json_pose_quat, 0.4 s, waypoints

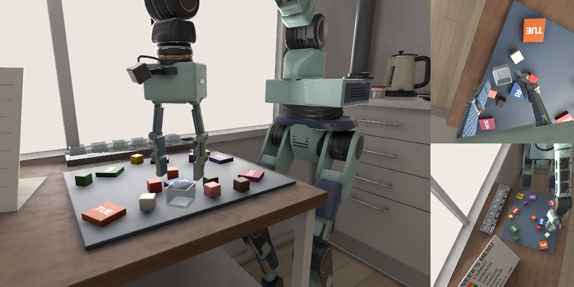R 603 87 82, -1 0 -100, 51 -86 0, 62. Base. Camera 868 475 235, -66 -72 -23, -74 68 0
{"arm": {"position": [0.603, 0.087, 0.082], "rotation": [0.001, -0.965, -0.262, 0.005], "gripper": 0.062}, "base": [0.000, 0.000, 0.000]}

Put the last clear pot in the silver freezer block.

{"arm": {"position": [0.603, 0.087, 0.051], "rotation": [0.002, -0.965, -0.261, 0.004]}}
